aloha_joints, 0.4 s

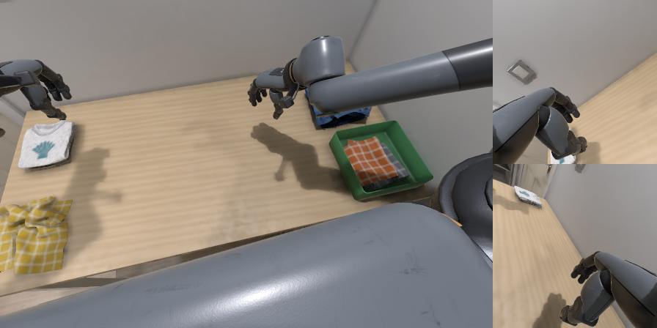R joints 75 89 -101 134 39 -33 59, 501 -179 194, 1 0 -100, 87 50 1, 55, tips 17 11 123, 27 82 125, 6 82 125, -16 83 121. L joints 71 102 -81 136 52 -48 70, 539 279 298, 6 -1 -100, -100 0 -6, 37, tips 17 -20 123, 26 -73 125, 6 -74 124, -15 -73 121. Torso joints 712. Base. Camera 112 -17 667, 44 -12 -89, -26 -96 0
[1.231, 1.785, -1.417, 2.366, 0.916, -0.846, 1.219, 0.38, 0.017, -0.020, 0.123, 0.026, -0.073, 0.125, 0.006, -0.074, 0.124, -0.015, -0.073, 0.121, 1.308, 1.550, -1.768, 2.333, 0.680, -0.575, 1.037, 0.57, 0.017, 0.011, 0.123, 0.027, 0.082, 0.125, 0.006, 0.082, 0.125, -0.016, 0.083, 0.121, 0.712, 0.000, 0.000, 0.000]

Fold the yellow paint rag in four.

[1.082, 1.897, -1.484, 2.394, 0.702, -0.798, 1.431, 0.39, 0.017, -0.020, 0.123, 0.026, -0.073, 0.124, 0.006, -0.074, 0.124, -0.015, -0.073, 0.121, 1.308, 1.549, -1.768, 2.332, 0.680, -0.575, 1.037, 0.58, 0.017, 0.011, 0.123, 0.027, 0.082, 0.125, 0.006, 0.082, 0.125, -0.016, 0.083, 0.121, 0.712, 0.000, 0.000, 0.000]
